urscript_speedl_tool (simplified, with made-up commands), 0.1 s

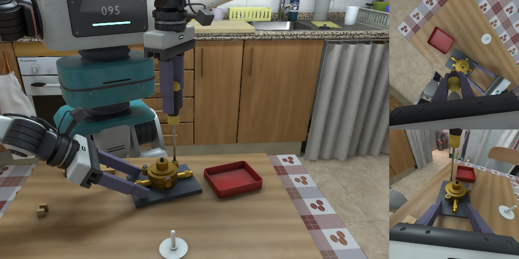R -129 441 609, 75 60 28, 35 0 -94, 76. L -48 271 665, 0 100 -1, -46 0 -89, 28. Base. Camera 484, 0 45 89, 100 0 0

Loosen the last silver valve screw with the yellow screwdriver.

right: speedl(in_tool([0.000, 0.000, 0.000, 0.00, 0.00, 0.00]), a=5)
right: rq_move(103)
left: speedl(in_tool([0.000, 0.000, 0.000, 0.00, 0.00, 0.00]), a=5)
left: rq_move(255)
set_base([0.000, 0.000, 0.00])
